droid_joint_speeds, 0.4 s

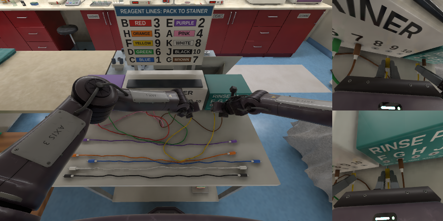R joints 89 51 -123 86 -21 -9 -53, 641 -269 60, 57 19 -80, 0 -97 -23, 12. L joints 85 -7 -123 59 -29 -17 -13, 641 -138 59, 58 -30 -76, 1 -93 37, 13. Torso joints 819. Base. Head 0 50. Camera 134 -3 665, 64 0 -77, 0 -100 0

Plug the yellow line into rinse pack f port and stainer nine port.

[-0.01, -0.08, 0.03, -0.12, -0.03, 0.06, 0.02, 1.00, -0.03, -0.03, 0.04, -0.16, -0.01, 0.08, -0.09, 1.00, -0.008, 0.000, 0.000, 0.000, 0.00, 0.00]
